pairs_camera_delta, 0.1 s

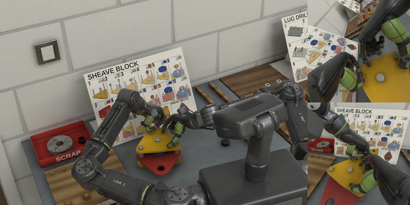R 50 129 1636, -51 77 39, -31 -58 75, 44, tips 22 7 124, 15 89 124, 7 44 74, -10 40 66, -22 39 60. L 5 100 1702, 5 80 59, -67 47 -58, 5, tips 21 -33 106, 19 -61 108, 6 -43 66, -10 -40 59, -21 -40 54. Base. Camera 1178, -5 -80 -60

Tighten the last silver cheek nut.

R: position x=+2 y=+17 z=+10 rotation rx=-1.6 ry=+1.4 rz=-1.3 grip=+2 thumb thumb_x=-6 thumb_y=-3 thumb_z=+0 index index_x=-5 index_y=-2 index_z=+0 middle middle_x=+0 middle_y=+0 middle_z=+0 ring ring_x=+0 ring_y=+0 ring_z=+0 little little_x=+0 little_y=+0 little_z=+0 | L: position x=-1 y=+1 z=+2 rotation rx=+0.4 ry=+6.0 rz=+4.5 grip=-5 thumb thumb_x=-2 thumb_y=-17 thumb_z=-9 index index_x=+3 index_y=+18 index_z=-11 middle middle_x=+0 middle_y=+0 middle_z=-3 ring ring_x=+0 ring_y=-1 ring_z=-2 little little_x=+0 little_y=-1 little_z=-1
